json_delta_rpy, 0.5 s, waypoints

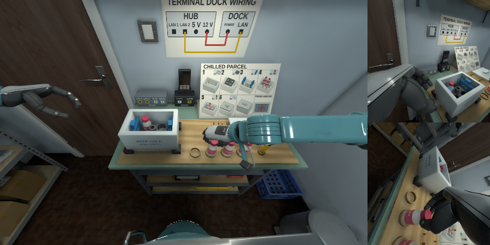R 417 -143 106, 26 -17 -95, 55 84 0, 22, tips 15 30 123, 21 66 125, 4 66 125. L 476 359 254, -13 -69 -71, -98 19 0, 39, tips 15 -20 124, 21 -74 125, 4 -74 125. Base. Head -3 47. Camera 144 -4 524, 68 -4 -73, -5 -100 0

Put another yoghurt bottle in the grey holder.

{"right": {"position": {"x": 10.2, "y": 16.9, "z": 67.0}, "rotation": {"roll": 0.0, "pitch": 0.0, "yaw": 2.3}, "grip": 0.07, "thumb": {"thumb_x": 1.0, "thumb_y": 14.3, "thumb_z": -3.4}, "index": {"index_x": -0.5, "index_y": -10.2, "index_z": -2.7}, "middle": {"middle_x": 0.4, "middle_y": -6.4, "middle_z": -1.4}}, "left": {"thumb": {"thumb_x": 0.1, "thumb_y": 0.2, "thumb_z": 0.0}, "index": {"index_x": -0.1, "index_y": 0.1, "index_z": 0.0}, "middle": {"middle_x": 0.1, "middle_y": 0.3, "middle_z": -0.1}}, "base": {"forward": -0.2, "left": 0.1, "turn_left": 0.0}, "head": {"pan": -0.1, "tilt": 0.0}}
